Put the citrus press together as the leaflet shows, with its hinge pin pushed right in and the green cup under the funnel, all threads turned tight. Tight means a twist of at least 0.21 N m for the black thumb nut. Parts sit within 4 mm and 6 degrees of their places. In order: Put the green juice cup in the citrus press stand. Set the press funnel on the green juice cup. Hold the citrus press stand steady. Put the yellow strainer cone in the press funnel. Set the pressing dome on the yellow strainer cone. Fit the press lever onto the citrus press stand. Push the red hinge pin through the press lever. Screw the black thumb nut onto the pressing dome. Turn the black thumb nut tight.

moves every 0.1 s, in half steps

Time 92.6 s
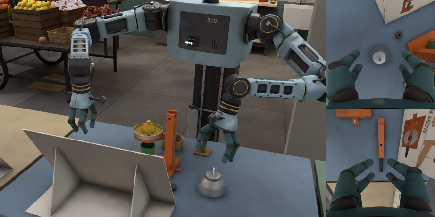C524 R435640518500600500470500405028t519478631i519522631m481522631r481478631e426571593 L546646489476595480426496568089t519552631i519448631m481448631r481552631e635591511

L509578522492482489500
R499498502 L505544509
hold
hold
L502500501
hold
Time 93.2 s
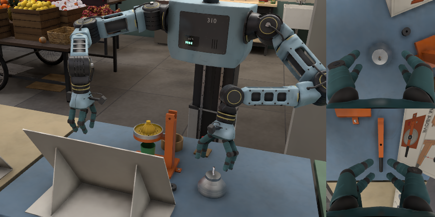C524 R434640518500600500470500405028t519478631i519522631m481522631r481478631e426571593 L547654491481595476423500564089t519552631i519448631m481448631r481552631e633596513

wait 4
R504500500
hold
hold
hold
L500506500t500493500i500506500m500505500r500494500
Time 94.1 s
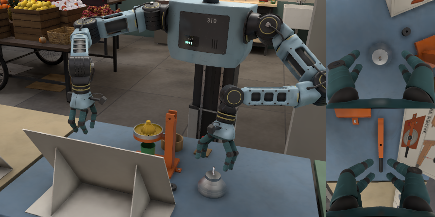C524 R435641518500600500470500405028t519478631i519522631m481522631r481478631e426571593 L547654490481595477423500564089t519552631i519448631m481448631r481552631e633596513

L499516497t500487500i500512500m500512500r500488500
R501498503 L496532494t500488500
L495544488t500495500i500504500m500509500r500496500
L493548488t500497500i500505500r500495500
L492544489t500497500m500503500
